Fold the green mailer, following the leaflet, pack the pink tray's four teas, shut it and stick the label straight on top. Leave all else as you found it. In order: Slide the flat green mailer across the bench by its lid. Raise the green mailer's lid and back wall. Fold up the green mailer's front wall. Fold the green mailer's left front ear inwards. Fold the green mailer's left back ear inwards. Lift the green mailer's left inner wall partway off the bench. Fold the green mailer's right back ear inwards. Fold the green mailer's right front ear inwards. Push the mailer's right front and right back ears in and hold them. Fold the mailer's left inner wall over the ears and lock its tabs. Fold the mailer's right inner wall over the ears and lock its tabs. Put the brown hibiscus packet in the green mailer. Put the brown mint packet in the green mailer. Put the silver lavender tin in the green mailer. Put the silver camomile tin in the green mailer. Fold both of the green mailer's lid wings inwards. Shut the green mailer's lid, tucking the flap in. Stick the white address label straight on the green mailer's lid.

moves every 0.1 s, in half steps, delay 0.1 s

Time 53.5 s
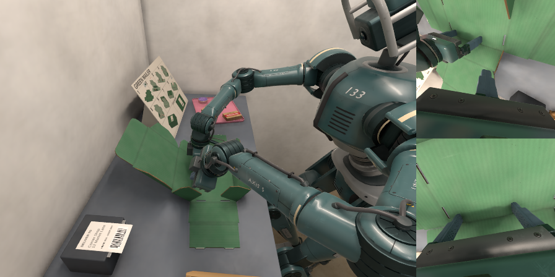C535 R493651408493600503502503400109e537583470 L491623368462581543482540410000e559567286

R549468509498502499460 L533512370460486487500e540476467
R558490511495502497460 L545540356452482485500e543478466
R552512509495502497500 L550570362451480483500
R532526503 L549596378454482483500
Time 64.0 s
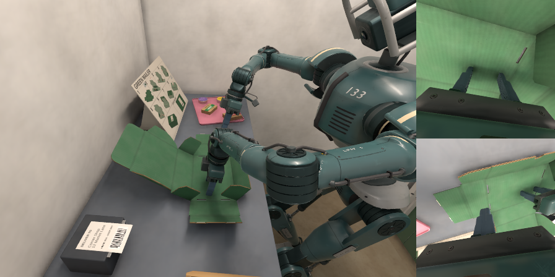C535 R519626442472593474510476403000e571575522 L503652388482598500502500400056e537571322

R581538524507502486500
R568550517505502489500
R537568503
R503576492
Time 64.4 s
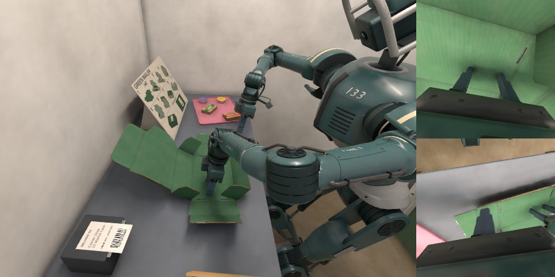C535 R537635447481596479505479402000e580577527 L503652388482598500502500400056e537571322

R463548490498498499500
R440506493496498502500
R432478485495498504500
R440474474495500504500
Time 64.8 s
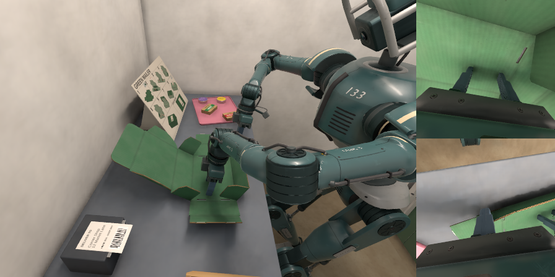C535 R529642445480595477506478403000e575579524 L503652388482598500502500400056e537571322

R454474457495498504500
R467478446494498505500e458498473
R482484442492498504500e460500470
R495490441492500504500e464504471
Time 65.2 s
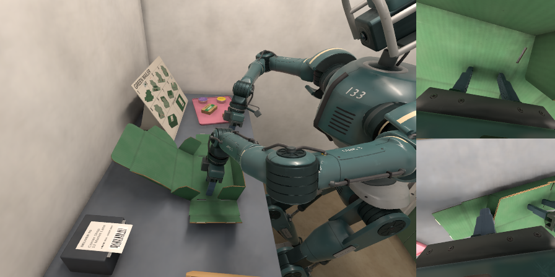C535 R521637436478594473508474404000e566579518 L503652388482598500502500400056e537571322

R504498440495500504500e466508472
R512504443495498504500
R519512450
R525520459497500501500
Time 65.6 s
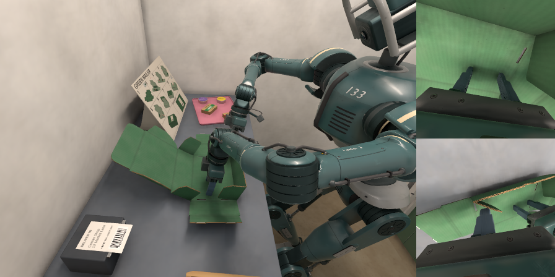C535 R523637424476592469510471405000e560581512 L503652388482598500502500400056e537571322

R522520471
R511510488
R482480519
R458448547
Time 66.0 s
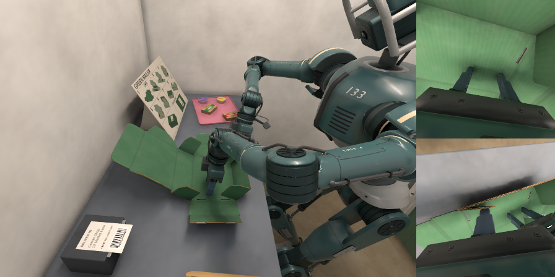C535 R527639419476592469509470405000e559582511 L503652388482598500502500400056e537571322

R456422554
R467416545
R482444526
R493480510
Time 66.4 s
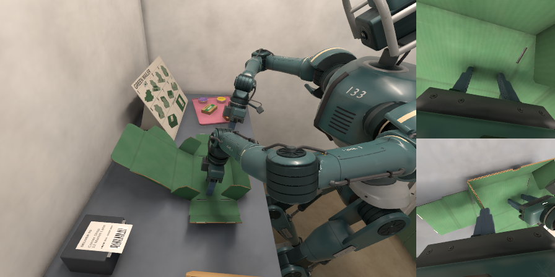C535 R519623429475592469509470405000e563575516 L503652388482598500502500400056e537571322

hold
hold
hold
hold
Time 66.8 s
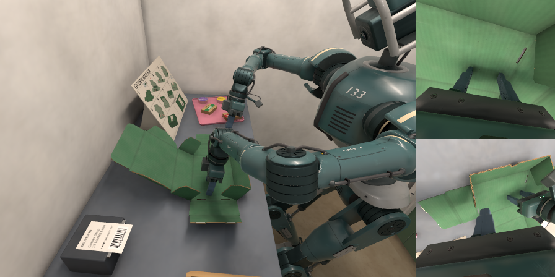C535 R519622430475592469509470405000e563575516 L503652388482598500502500400056e537571322

R496504499
hold
R496504499
hold
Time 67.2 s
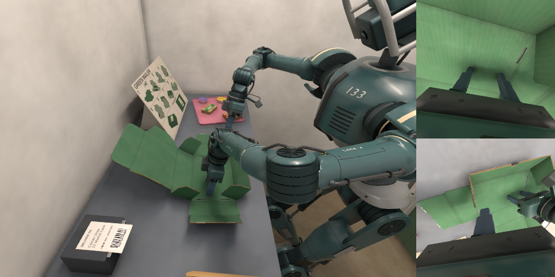C535 R519623430476592469509470405000e563575516 L503652388482598500502500400056e537571322

hold
R494500501500500500540
R489500502501502498540
R481496504503518492540
R475494505505538486540
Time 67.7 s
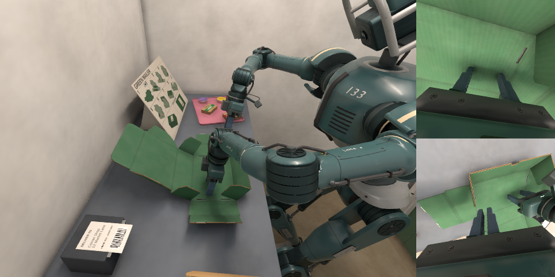C535 R518623430476592470508471405017e562575515 L503652388482598500502500400056e537571322

R471494507505550482540
R468494507506556480540e467486470
R468494507506558480540e466484467
R469494506506558480540e466482465
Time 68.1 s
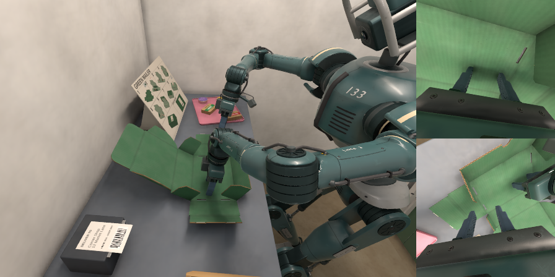C535 R513621431479596480475475407049e557573511 L503652388482598500502500400056e537571322

R469496506506558480540e467486463 Le498504506
R468496505506558480540e468490461
R467500502506558480534
R467504502506558480500
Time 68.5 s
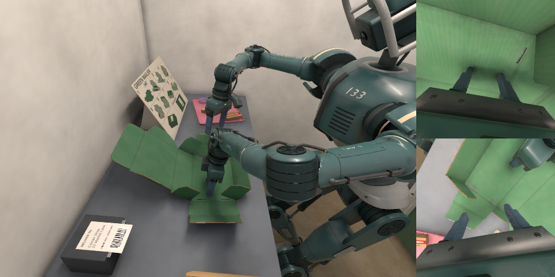C535 R506620432488599493432487428089e549570501 L503652388482598500502500400056e537570323

R467506502506558480500
R467506502506556480500
R467508502506556480500
R468510500506556480500
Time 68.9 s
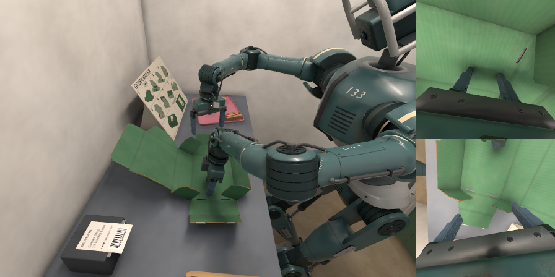C535 R501620432500600499410500457110e545570495 L503652388482598500502500400056e537570323

R471510500506554480500
R472510498504546483500
R478508500502528489500
R484510502
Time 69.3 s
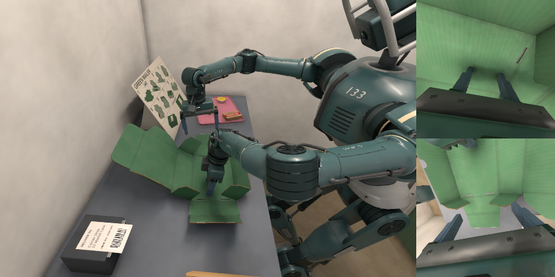C535 R494622432515599500401515497110e540571485 L503652388482598500502500400056e537570323

R493528500
R498548499
R507544500
R516526501
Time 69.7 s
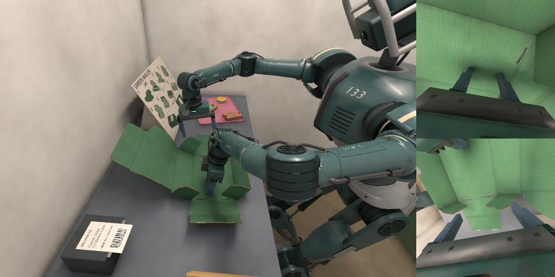C535 R493627432516599500401516498110e540573484 L503652388482598500502500400056e537570323

R529510500
R542506499
R548510501
R549516502501500496500
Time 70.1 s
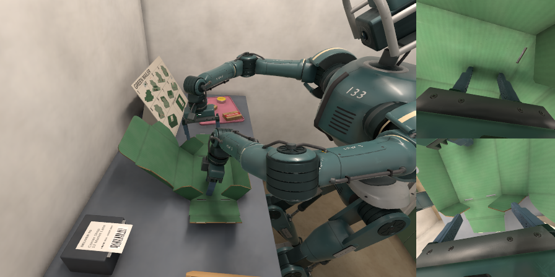C535 R500629432514599500401514498110e542574490 L503652388482598500502500400056e537570323

R549522502
R545526502501500496496
R527528499499500504500
R507528497501500513480 L501518498
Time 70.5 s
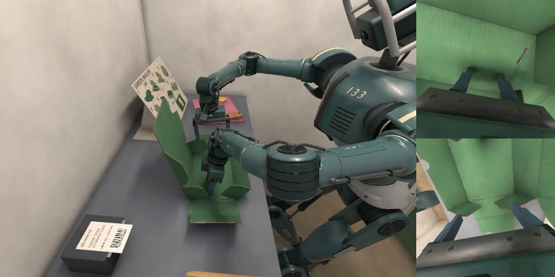C535 R509630432512599500401512499105e545575495 L503652388482598500502500400056e537570323

R495524497499500512500 L501494498
R491520499499500504500 L501466498501500498460
R493518500499500504500 L501446498500500500460
R492518502499500504500 L505442496500500500460
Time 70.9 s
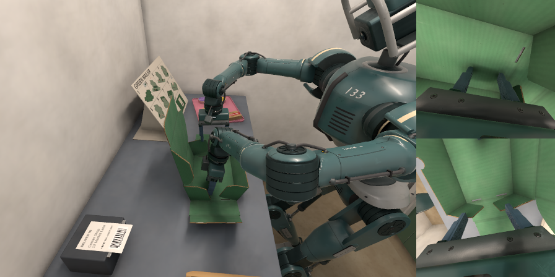C535 R508632432504600500400504499084e546575496 L503650387483598500502500400052e537568322

R490520500499500504500 L508422491500500500460
R490520500501500503500 L511398483502500501466
R494520501 L511388462507504507500e532440435
R497520501500498500500 L510404432514506512500e551450404
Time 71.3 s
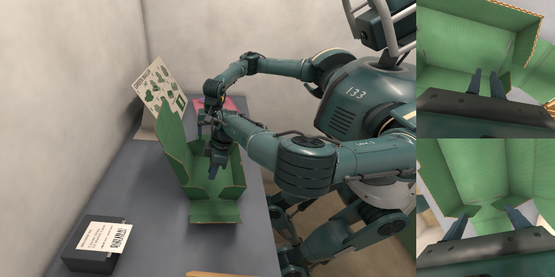C535 R506632432499600500400499499084e546575496 L506630385481598501501501400011e541557313

L504438399517506514500
L500470376519506515500
L496490364518506517500
L494494363518506517500e624530379
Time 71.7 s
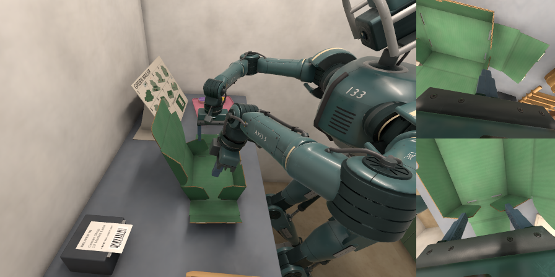C535 R505632432498600500400498499084e546575497 L507618363470594514496513401000e560557286

L493504365518506517500
L494518375518506517500
L491558417518506517500
L488592465516506516500
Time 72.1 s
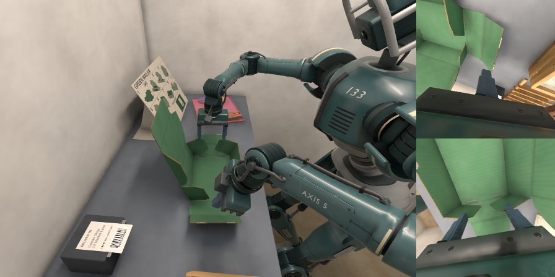C535 R505632432498600500400498499084e546575497 L506619339461588526490524403000e580563272

L488590497509504508500
L491562506
L495530507
L498512503500500500500
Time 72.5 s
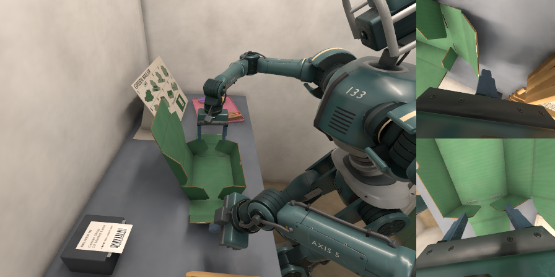C535 R505632432498600500400498499084e546575497 L505634335455583534485530406000e584569270

L497502501
hold
R502520501501500496487 L498502506
R502522501 L499502533e478494507
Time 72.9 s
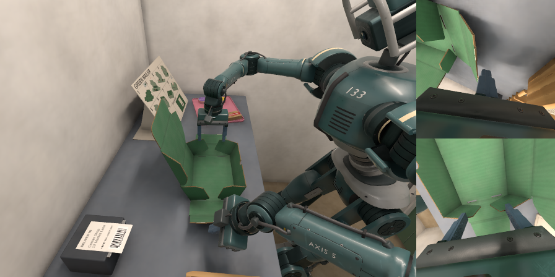C535 R505632432498600500400498499081e546575496 L504636336455583534485530406000e583570270

R502520504 L499496562503500499515e460492519
R502518504 L498478571510504500500e463492518
R504518505 L498464567514508500527e478492511
L497460561
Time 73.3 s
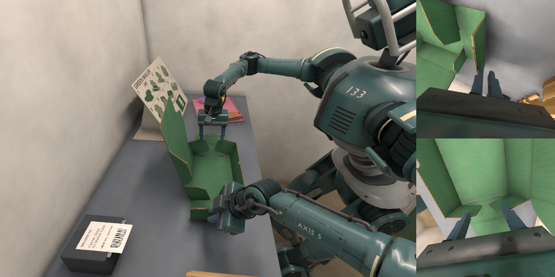C535 R505632432498600500400498499071e546575497 L504632348456581539483535408021e577568273

R504518505 L496462563506504499524
R504518505 L494472566
L495482567501500498522
L495494567
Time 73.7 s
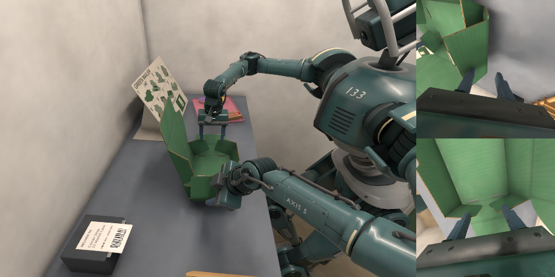C535 R506632432498600500400498499071e546575497 L503625361457580542482538409054e569566278

R504518501499500497487 L494506566500500500517
R504520501 L494514554e459498532
R503522499499498497476 L496518541
R502526497 L497514522
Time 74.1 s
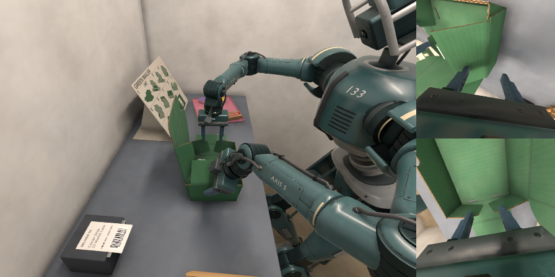C535 R506633432499600500400499499053e546575497 L503626371457580542482537409070e562566283

R503528492499500497481
R502528489
R502528489499500497489
R502530494
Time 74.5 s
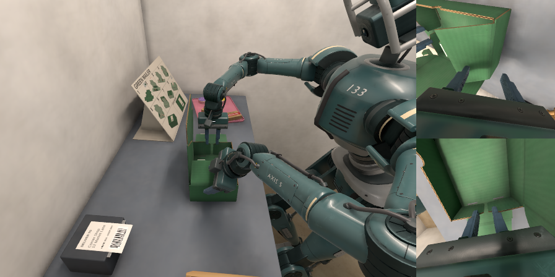C535 R506636431499600500400499499024e546576496 L503627373457580542482538409070e559567285

R502528497
hold
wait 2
L494520515500502500503
L491536528500502500503
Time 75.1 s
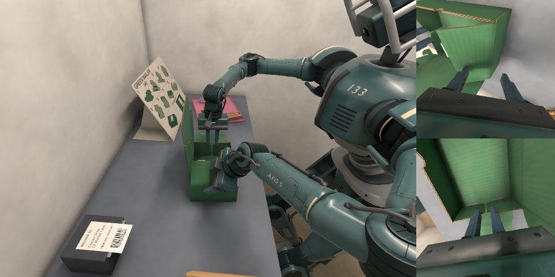C535 R506636431499600501400499499021e545576495 L503627373456580542481537409071e559567286

L491546530
L494548523
L497552512
L498552503497500498491
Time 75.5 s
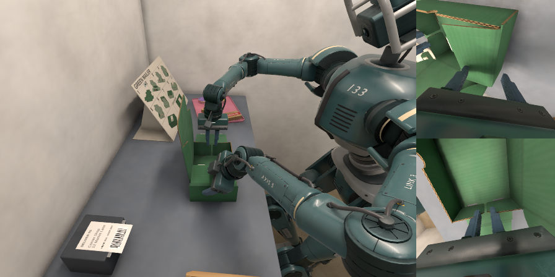C535 R505636430499600500400499499020e545576495 L502634378456579543481538410073e556571289

L499548494493498500500
L500544490488494499477
L502540487479488498500e483508522
L503534485471484500463e474498531
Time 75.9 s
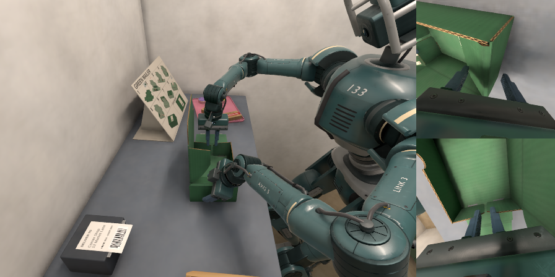C535 R506636430499600500400499499021e545576495 L502644377456581538483534407074e553576292

L503528485467484499500
L501520488464482500460
L494510491466482504465
L489502498469484506460
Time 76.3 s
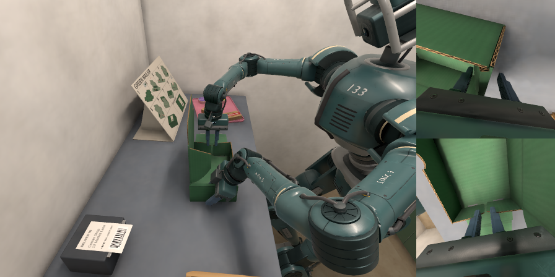C535 R506636430499600500400499499021e545576495 L503648375453587516493514401050e548575298

L491496496482488505460
L495494497
L496494495497500501500
L497494498
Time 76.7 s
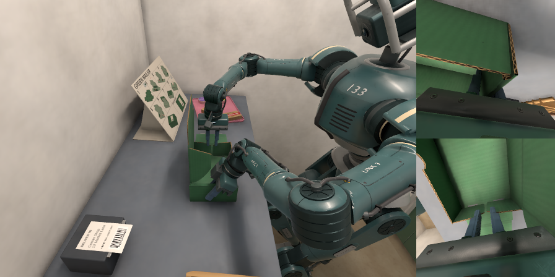C535 R506636430499600500400499499021e545576495 L502647374450586500501500400011e544575305

L498494503
L498494503
hold
hold
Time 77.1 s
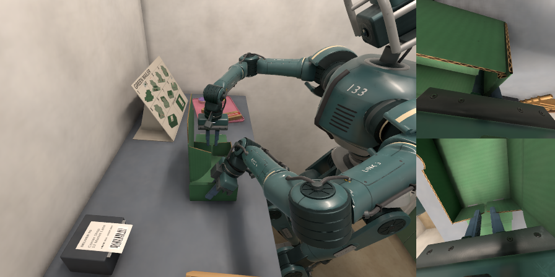C535 R506636430499600500400499499021e545576495 L502647374450587498501498400009e544574306

L496498502504500501500
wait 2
R503522502499498497504 L498510499504500501508
R503520502 L499524497
L501532496
